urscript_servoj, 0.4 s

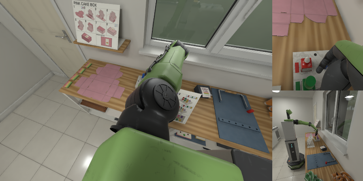R joints -64 77 49 43 112, 132 -666 904, -9 37 -93, 86 -44 -26, 24, tips 15 20 125, 15 74 125, 6 43 74, -10 40 66. Torso joints 821. Base. Head -72 56. Camera 72 -68 1564, 17 -53 -83, -95 -31 0
servoj([-1.1173, 1.3355, 0.8467, 0.7532, 1.9461])
rq_move(192)
set_thumb([0.015, 0.020, 0.125])
set_index([0.015, 0.074, 0.125])
set_middle([0.006, 0.043, 0.074])
set_ring([-0.010, 0.040, 0.066])
set_torso([0.821])
set_base([0.000, 0.000, 0.0000])
set_head([-1.2568, 0.9774])

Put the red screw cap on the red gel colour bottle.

servoj([-1.0999, 1.3183, 0.8159, 0.7882, 1.8401])
rq_move(191)
set_index([0.014, 0.075, 0.125])
set_middle([0.006, 0.044, 0.074])
set_base([0.000, 0.000, 0.0002])
